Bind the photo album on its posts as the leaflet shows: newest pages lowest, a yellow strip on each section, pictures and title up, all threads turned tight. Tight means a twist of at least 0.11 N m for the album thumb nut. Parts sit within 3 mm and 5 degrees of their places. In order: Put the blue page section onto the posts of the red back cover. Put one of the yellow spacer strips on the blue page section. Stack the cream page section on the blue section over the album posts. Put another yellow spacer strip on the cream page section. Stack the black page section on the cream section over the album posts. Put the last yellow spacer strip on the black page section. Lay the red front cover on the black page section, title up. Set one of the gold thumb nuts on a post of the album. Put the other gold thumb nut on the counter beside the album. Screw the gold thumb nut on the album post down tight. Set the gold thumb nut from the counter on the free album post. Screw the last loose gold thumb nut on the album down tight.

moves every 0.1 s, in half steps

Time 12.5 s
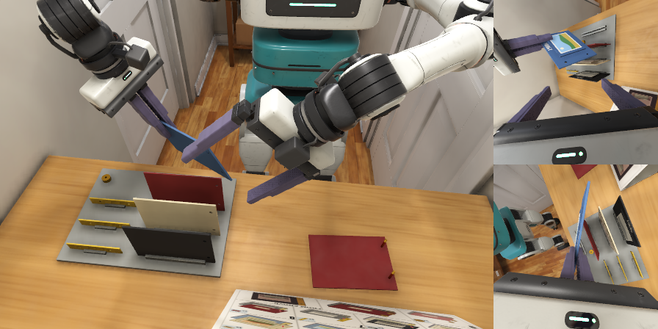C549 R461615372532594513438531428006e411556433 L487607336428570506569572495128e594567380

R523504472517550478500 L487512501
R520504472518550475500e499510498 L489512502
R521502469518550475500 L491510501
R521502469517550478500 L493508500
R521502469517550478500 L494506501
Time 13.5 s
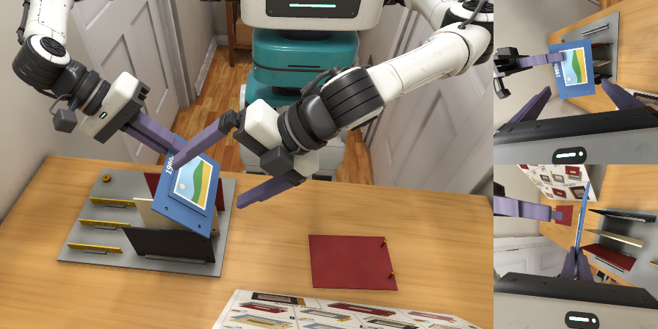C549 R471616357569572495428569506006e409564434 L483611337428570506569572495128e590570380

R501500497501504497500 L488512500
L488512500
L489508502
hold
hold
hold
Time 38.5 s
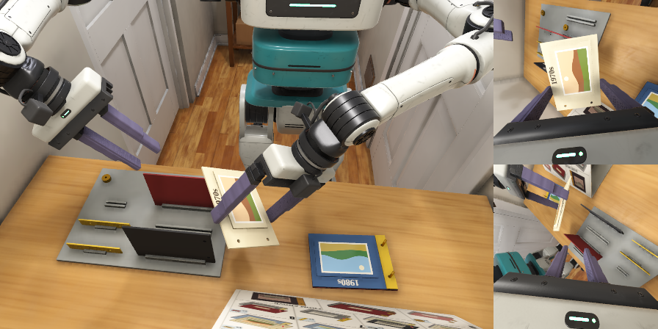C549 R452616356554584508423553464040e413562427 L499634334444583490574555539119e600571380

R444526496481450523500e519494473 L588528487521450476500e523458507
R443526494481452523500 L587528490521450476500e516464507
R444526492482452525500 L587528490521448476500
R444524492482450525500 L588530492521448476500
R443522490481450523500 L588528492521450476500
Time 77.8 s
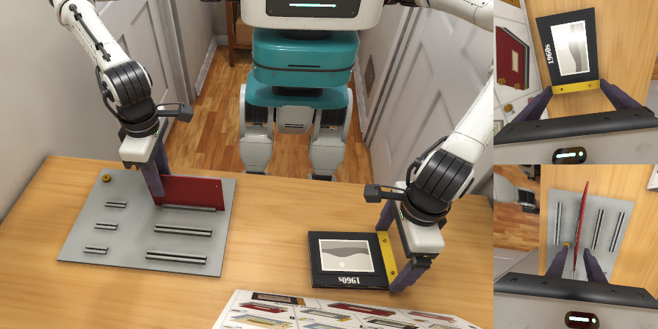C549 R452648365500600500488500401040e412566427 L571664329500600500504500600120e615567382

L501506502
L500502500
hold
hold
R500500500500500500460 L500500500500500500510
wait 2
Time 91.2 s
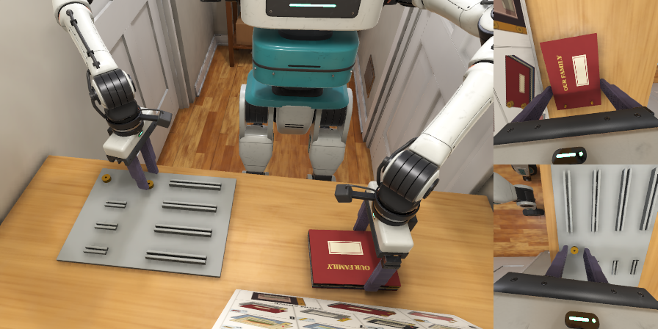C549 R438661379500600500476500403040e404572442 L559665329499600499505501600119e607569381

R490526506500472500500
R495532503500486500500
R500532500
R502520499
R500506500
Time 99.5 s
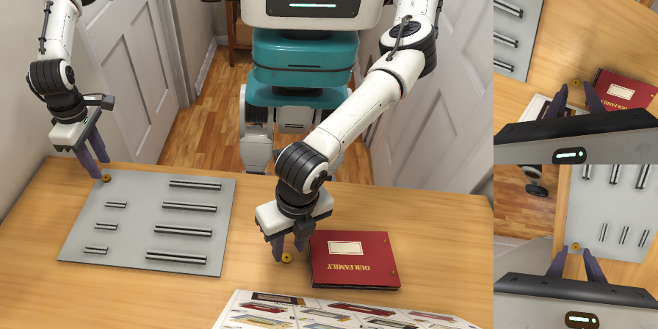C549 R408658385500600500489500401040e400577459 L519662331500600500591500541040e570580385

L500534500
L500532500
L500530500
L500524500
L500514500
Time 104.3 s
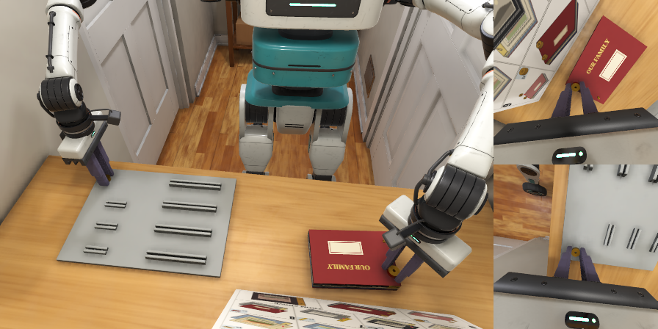C549 R408668385500600500489500401020e400577456 L571663320500600500442500582021e609570381

R502474499 L499502498500548500500
R510448497 L499502498500598500500
R538440482 L500502500500616500500
R572450464 L500502500500616500500
R599470451 L500502500500616500500
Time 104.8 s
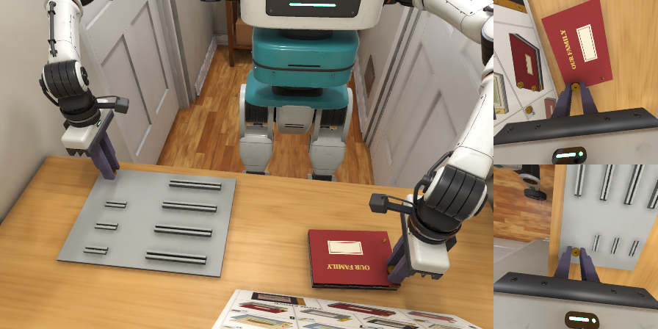C549 R419656379500600499489499401020e401575454 L571663320500600500529500596021e610573381

R613490444e523474414 L500502500500616500500
R620500443e533474406 L500502500500616500500
R619500441e542478403 L500502500500616500500
R619500441e553482401 L500502500500616500500
R620500440 L500502500500616500500
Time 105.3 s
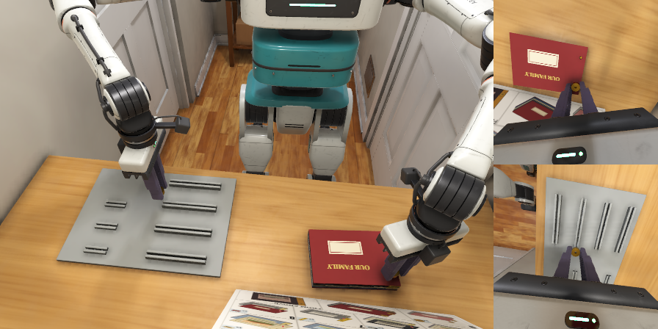C549 R452655364499600500489500401020e411568427 L571663320500600500599500517021e611575381

R619498441 L500502500500616500500
R619498441 L500502500500618500500e500500500
R619500441 L500502500500618500500
R620500440 L500502500500616500500
R620500440e600506433 L501500502502616499500
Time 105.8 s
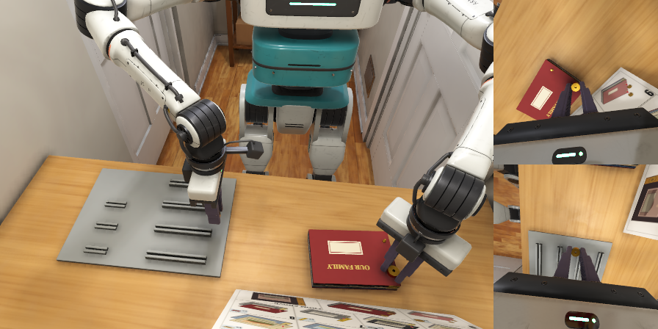C549 R485655348500600500489500401020e434568403 L571663320500600500559500419021e611576381

R619500441e609506440 L501500502502616499500
R617498442e614514449 L501500502500616500500
R615502443e618520460 L502500499500616500500
R602518449 L502500499500616500500
R582536458 L503500501500616500500
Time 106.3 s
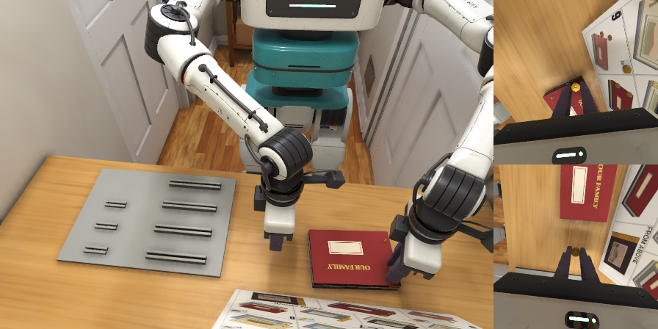C549 R516658333500600501489501401020e467574390 L571663320500600500454500411021e612578381

R546550472 L501500502500616500500
R513558487 L500500500500616500500
R495548496 L500500500500616500500
R496532500 L500500500500618500500
R497514499 L500500500500618500500e496500498
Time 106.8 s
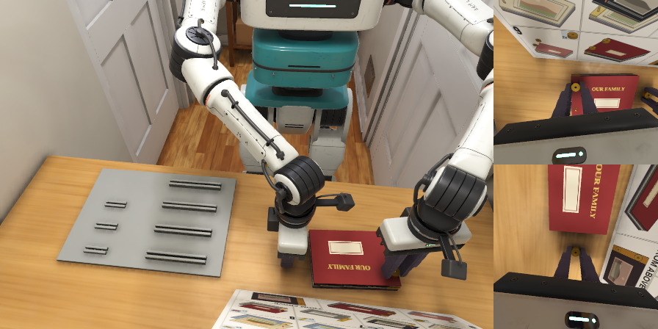C549 R519670331500600500489500401020e476583390 L571663320500600500400500501021e613580381

L500500500500608500500
R499500498 L500500500499566498500
L500500500500522500500
L500500500500504500500
hold
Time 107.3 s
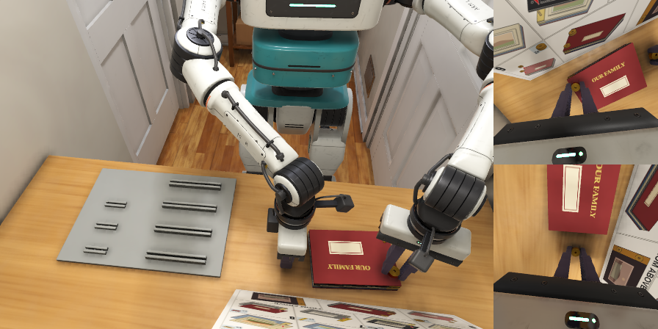C549 R519670331500600500489500401020e476583390 L571663320500600500409500541021e613580381

R500500500500500500513 L500500500500500500511
hold
hold
hold
hold
hold
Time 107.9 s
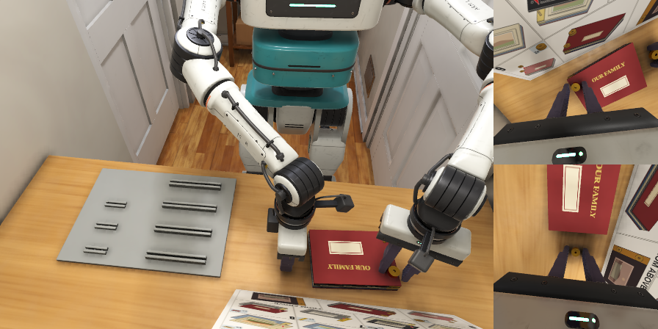C549 R519670331500600500489500401033e476583390 L571663320500600500409500541032e613580381

R500496500 L500500500500492500500
R500478500 L499500498500454500500
R502458499 L499500498500412500500
R510448501499500491500 L500500500500394500500
R523450500499498479500e469472502 L500500500500392500500e500502500
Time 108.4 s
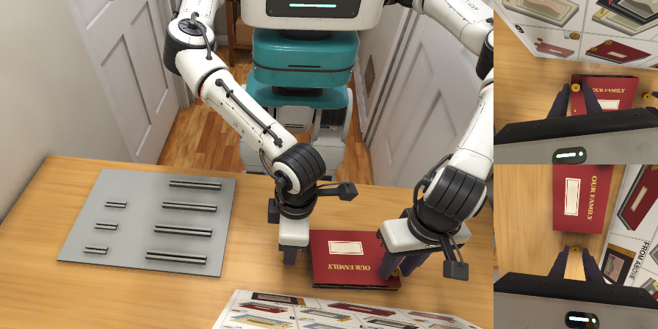C549 R521661331505600499489499401033e473579390 L571663320500600500403500477032e612580381

R541468499499496463500e455492503 L500500500500390500500e500490500
R557488499498494450500e446522507 L500500500500390500500
R562500498497494444500 L499498498500390500500
R561498496495494445500 L499500498500390500500
R549498496495496456500 L500500500500390500500
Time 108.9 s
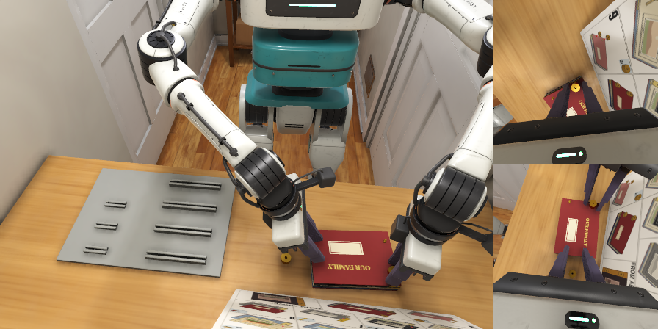C549 R536658330548587498495500400033e461586392 L571663320500600500471500404032e611578381

R534498498498496469500 L500500500500390500500
R516500500499498482500 L500500500500392500500
R504500500 L500500500499392498500
L500500500499390498500
R500500500 L498500501498390501500
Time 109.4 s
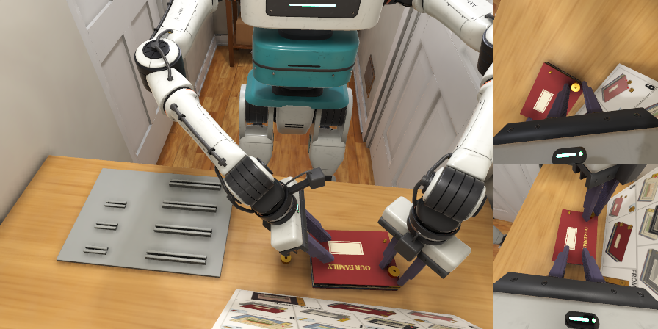C549 R539657330558582497496500400033e458591393 L571663320500600500568500427032e611577381

L500500500498390501500e500488500
L501500502500390500500
L500500500500390500500
L500500500500390500500
L500500500500390500500
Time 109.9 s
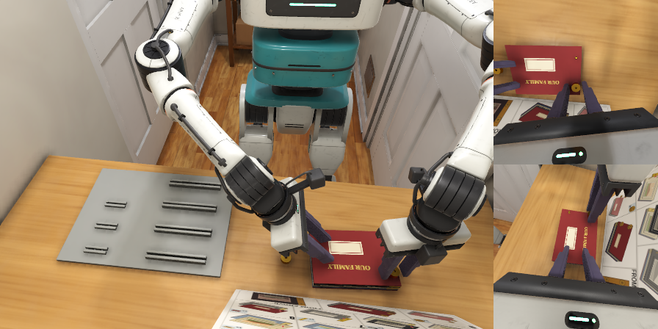C549 R539658330558582497496500400033e458591393 L571663320500600500597500522032e611575381

L500500500500390500500
L500500500500390500500
L500500500500390500500e493486500
L500500500500392500500
L500498500500392500500
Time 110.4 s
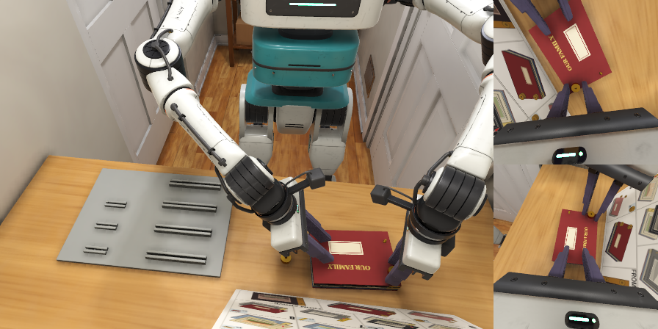C549 R539657330558582497496500400033e458591393 L571663320500600500530500595032e609573381

L500500500500390500500
L500500500500390500500
L500500500500390500500
L500500500500398500500
L500500500500436500500
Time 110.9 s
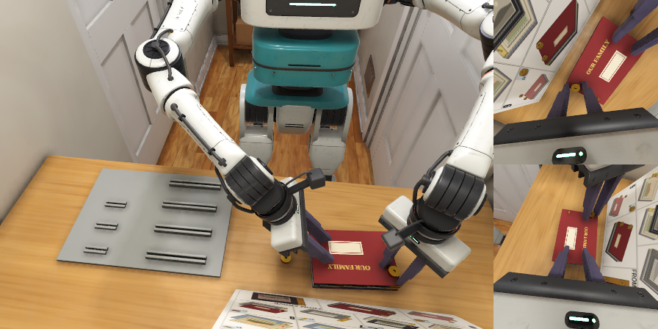C549 R539658330558582497496500400033e458591393 L571663320500600500438500578032e608571381

hold
hold
hold
L500500500500500500483
hold
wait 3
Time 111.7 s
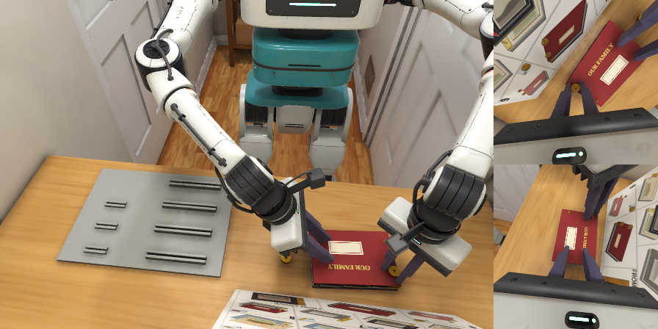C549 R539657330558582497496500400033e458591393 L571663320500600500435500576021e608570381

hold
R500508500 L500500500500526500500
R500522500 L500500500500570500491
R501526502 L500500500502598499500
R500520500 L500500500502608499500
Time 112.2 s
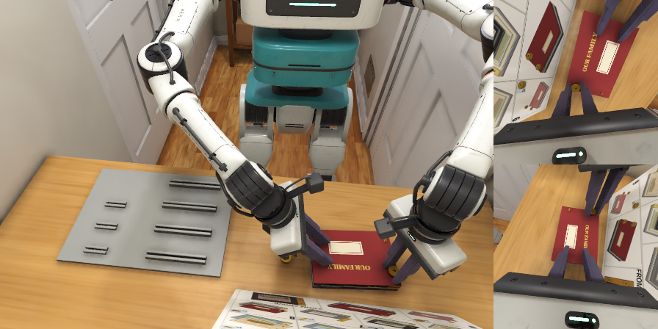C549 R539661330558582498496500400033e459593393 L571663320500600500474500596021e609572381

R500512500 L500500500500610500500
L500500500500610500500
L500500500500610500500
L500500500501610502500
L500500500501610502500
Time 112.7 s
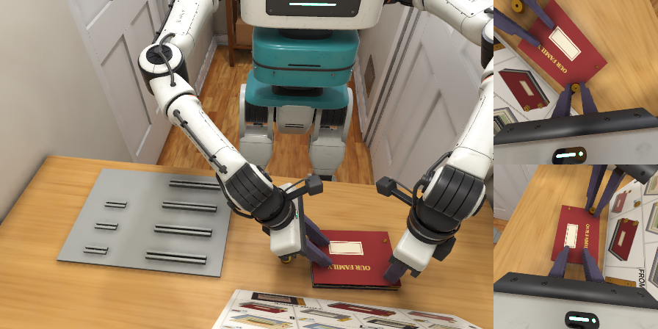C549 R539662330558582497496500400033e459593393 L571663320500600500570500571021e610574381

L500500500500610500500
L500500500500610500500e500500500
L500500500500610500500
L500500500500610500500
L500500500500610500500
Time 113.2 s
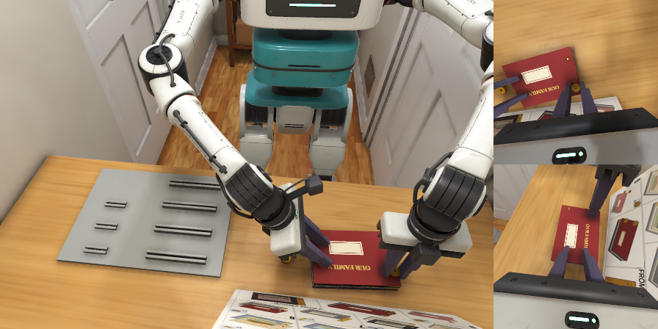C549 R539662330558582497496500400033e459594393 L571663320500600500597500475021e611576381

L500500500500610500500
L500500500500610500500
L500500500500610500500
L500500500500610500500
L500500500500610500500
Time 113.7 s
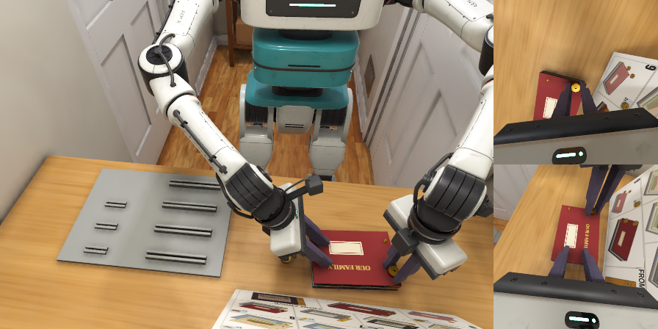C549 R539662330558582497496500400033e459594393 L571663320500600500527500404021e612578381

L500500500500610500500
L500500500500610500500
L500500500500610500500
L500500500500610500500e499498498
L500500500500610500500
